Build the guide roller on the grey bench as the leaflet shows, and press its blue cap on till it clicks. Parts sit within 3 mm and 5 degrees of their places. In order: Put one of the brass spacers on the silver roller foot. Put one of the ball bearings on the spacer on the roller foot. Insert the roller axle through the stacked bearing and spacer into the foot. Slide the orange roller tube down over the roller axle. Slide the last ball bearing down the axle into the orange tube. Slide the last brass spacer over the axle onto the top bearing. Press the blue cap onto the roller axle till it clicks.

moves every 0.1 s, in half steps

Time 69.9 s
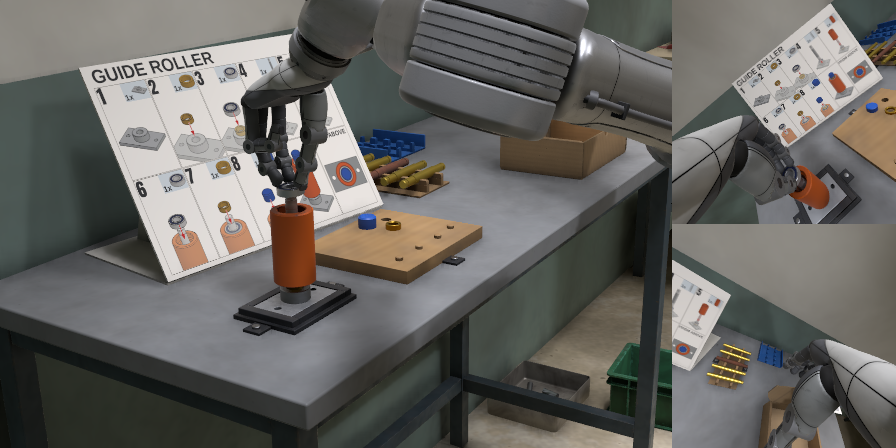C518 R572528626500600500444500583104t509490633i525612635m507613635r489613631e663508633 L483569514498600502571503430013t516464634i525435636m506435635r489457571e522520407

L504520498
L504524498i501500500
L502528499
L502524499i501499500m501498502
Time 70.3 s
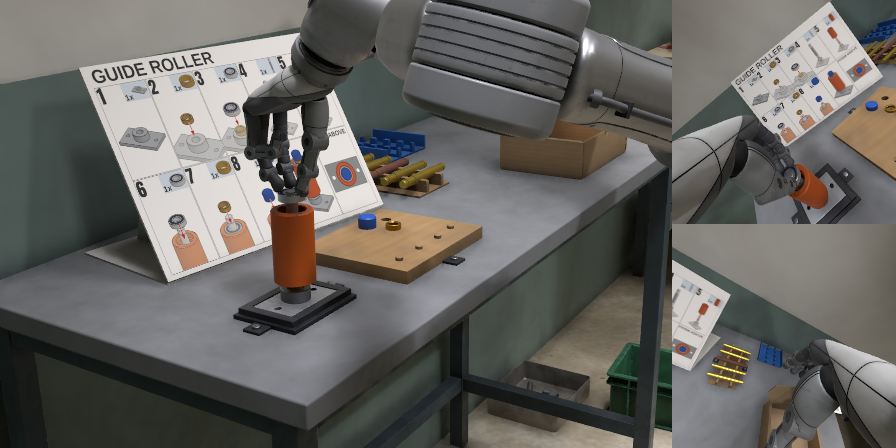C518 R572528626500600500444500583104t509490633i525612635m507613635r489613631e663508633 L484571514497600502571504430013t516464634i526435635m506436634r489457571e522521407

hold
Li500499500
hold
L504516498
L504522498m500497503
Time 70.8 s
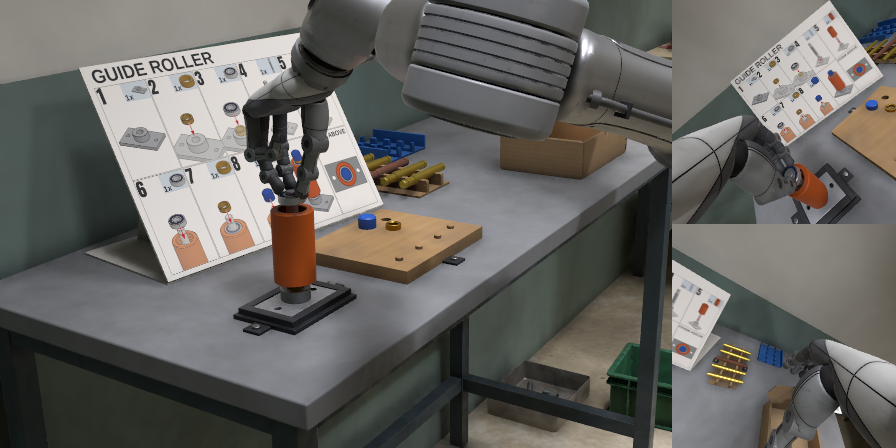C518 R572528626500600500444500583104t509490633i525612635m507613635r489613631e663508633 L484571514497600502571504430013t516464634i526435635m507435634r489457571e522521407

L503528497
L501530497i500499501
L502530499
L502532499
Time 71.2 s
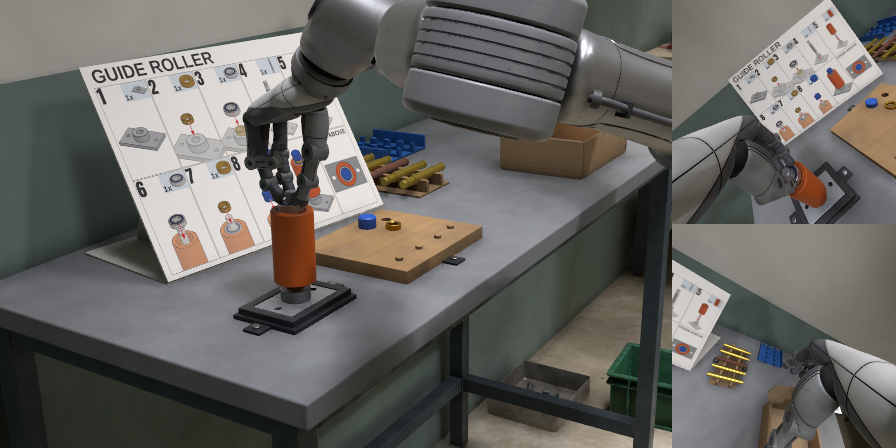C518 R572528626500600500444500583104t509490633i525612635m507613635r489613631e663508633 L483573514497600502571504430013t516464634i526434636m507435635r489457571e522521407

L503532497m500496503
hold
hold
Lt500501500i499500499
